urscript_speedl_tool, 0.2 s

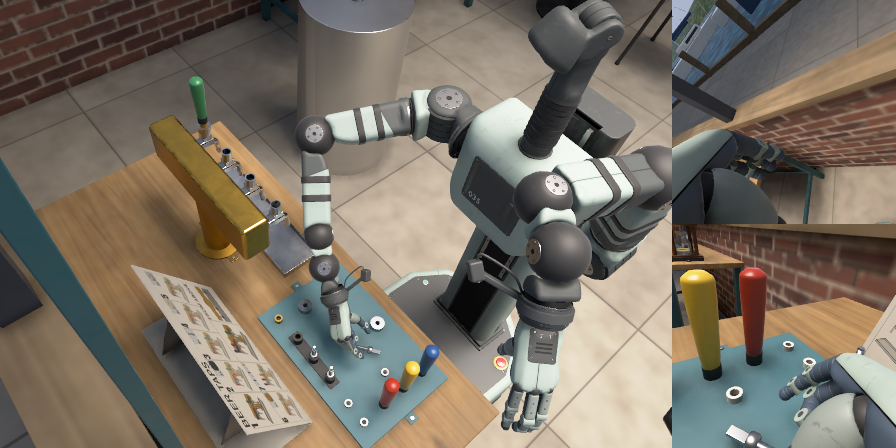R 145 1192 516, 67 72 -19, -27 1 -96, 33, tips 13 8 104, 13 72 105, 5 36 62, -8 34 55. L 271 695 246, -1 100 0, 8 1 100, 81, tips 13 10 103, 18 -89 104, 3 -89 105, -11 -90 102. Base. Camera 1237, 5 81 58, 100 -7 0

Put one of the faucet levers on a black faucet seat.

speedl(in_tool([-0.046, -0.012, 0.043, -0.01, 0.06, 0.00]), a=5) # right
rq_move(198) # right
set_thumb([0.000, 0.037, 0.000]) # right
set_index([0.000, -0.036, 0.000]) # right
set_middle([0.000, 0.000, 0.000]) # right
set_ring([0.000, 0.000, 0.000]) # right
speedl(in_tool([0.000, 0.000, 0.000, 0.00, 0.00, 0.00]), a=5) # left
rq_move(0) # left
set_thumb([0.000, 0.000, 0.000]) # left
set_index([0.000, 0.000, 0.000]) # left
set_middle([0.000, 0.000, 0.000]) # left
set_ring([0.000, 0.000, 0.000]) # left
set_base([0.000, 0.000, 0.00])
